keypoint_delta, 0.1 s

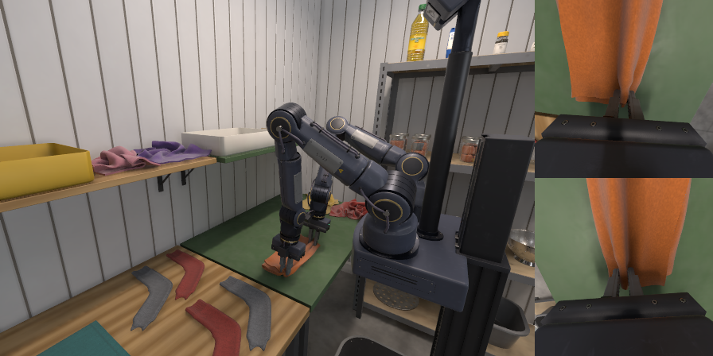R 202 564 999, -8 100 4, -83 -9 55, 14. L 68 564 801, -8 100 5, 83 10 -56, 14. Base. Camera 585, 0 27 96, 100 -1 0

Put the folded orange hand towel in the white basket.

R501493500490500507502501500 L499493499492500505503500498 B500500500
